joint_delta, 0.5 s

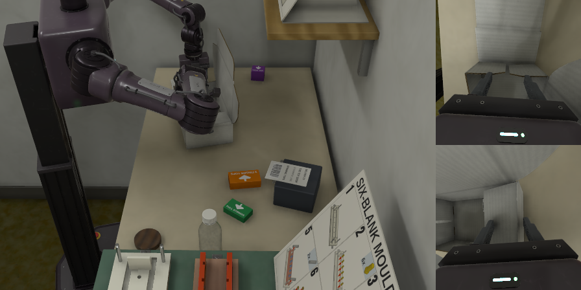R joints 74 32 -101 115 -53 -40 -19, 421 -6 94, 39 26 -88, 3 -96 -27, 62. L joints 81 58 -99 106 -74 -10 43, 434 262 94, 2 0 -100, 100 -6 2, 67. Torso joints 836. Base. Camera 131 -1415 1174, 17 75 -64, 97 -24 -2

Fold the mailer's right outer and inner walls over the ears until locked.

R498376506396342517606472 L487496492484513500488502 T499 B500500499
